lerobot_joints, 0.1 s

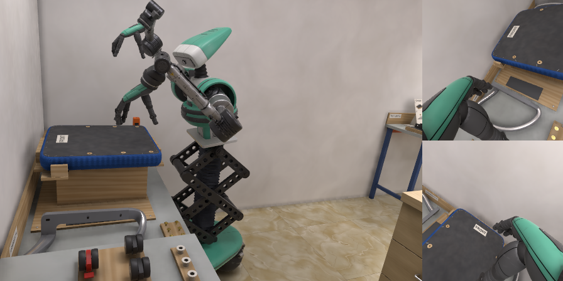R joints 142 7 -74 78 -89 107 -109, 424 73 642, 0 0 -100, 100 0 0, 96, tips 15 -12 123, 21 106 124, 4 106 125, -13 107 122, -28 104 102. L joints 53 75 -2 89 95 -105 -21, 439 468 455, -13 -1 -99, -85 52 11, 96, tips 15 12 123, 21 -106 124, 4 -106 125, -13 -107 122, -28 -104 102. Torso joints 203. Base. Camera 612 1533 739, -37 -88 -30, -93 35 10
{"right_j1.pos": 141.5, "right_j2.pos": 7.3, "right_j3.pos": -74.2, "right_j4.pos": 77.9, "right_j5.pos": -88.9, "right_j6.pos": 106.9, "right_j7.pos": -108.7, "right_grip.pos": 100, "right_thumb_x.pos": 14.9, "right_thumb_y.pos": -12.0, "right_thumb_z.pos": 123.1, "right_index_x.pos": 21.1, "right_index_y.pos": 105.6, "right_index_z.pos": 124.2, "right_middle_x.pos": 3.9, "right_middle_y.pos": 106.3, "right_middle_z.pos": 125.3, "right_ring_x.pos": -12.5, "right_ring_y.pos": 106.7, "right_ring_z.pos": 121.6, "right_little_x.pos": -28.1, "right_little_y.pos": 104.3, "right_little_z.pos": 102.2, "left_j1.pos": 53.3, "left_j2.pos": 75.5, "left_j3.pos": -1.8, "left_j4.pos": 88.7, "left_j5.pos": 94.7, "left_j6.pos": -105.3, "left_j7.pos": -21.1, "left_grip.pos": 100, "left_thumb_x.pos": 15.0, "left_thumb_y.pos": 12.0, "left_thumb_z.pos": 123.1, "left_index_x.pos": 21.1, "left_index_y.pos": -105.7, "left_index_z.pos": 124.2, "left_middle_x.pos": 4.0, "left_middle_y.pos": -106.2, "left_middle_z.pos": 125.3, "left_ring_x.pos": -12.6, "left_ring_y.pos": -106.9, "left_ring_z.pos": 121.5, "left_little_x.pos": -28.1, "left_little_y.pos": -104.4, "left_little_z.pos": 102.2, "t1.pos": 202.7, "forward.pos": 0.0, "left.pos": 0.0, "turn_left.pos": 0.0}

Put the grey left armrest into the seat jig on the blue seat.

{"right_j1.pos": 141.3, "right_j2.pos": 7.4, "right_j3.pos": -74.3, "right_j4.pos": 78.1, "right_j5.pos": -88.9, "right_j6.pos": 106.8, "right_j7.pos": -108.6, "right_grip.pos": 100, "right_thumb_x.pos": 14.9, "right_thumb_y.pos": -12.0, "right_thumb_z.pos": 123.1, "right_index_x.pos": 21.1, "right_index_y.pos": 105.6, "right_index_z.pos": 124.3, "right_middle_x.pos": 3.9, "right_middle_y.pos": 106.3, "right_middle_z.pos": 125.3, "right_ring_x.pos": -12.6, "right_ring_y.pos": 106.7, "right_ring_z.pos": 121.6, "right_little_x.pos": -28.2, "right_little_y.pos": 104.3, "right_little_z.pos": 102.2, "left_j1.pos": 61.6, "left_j2.pos": 71.0, "left_j3.pos": -14.4, "left_j4.pos": 83.6, "left_j5.pos": 95.1, "left_j6.pos": -104.6, "left_j7.pos": -33.3, "left_grip.pos": 100, "left_thumb_x.pos": 15.0, "left_thumb_y.pos": 12.0, "left_thumb_z.pos": 123.1, "left_index_x.pos": 21.1, "left_index_y.pos": -105.7, "left_index_z.pos": 124.2, "left_middle_x.pos": 4.0, "left_middle_y.pos": -106.2, "left_middle_z.pos": 125.3, "left_ring_x.pos": -12.6, "left_ring_y.pos": -106.9, "left_ring_z.pos": 121.5, "left_little_x.pos": -28.2, "left_little_y.pos": -104.4, "left_little_z.pos": 102.2, "t1.pos": 203.7, "forward.pos": 0.1, "left.pos": 0.2, "turn_left.pos": 0.0}
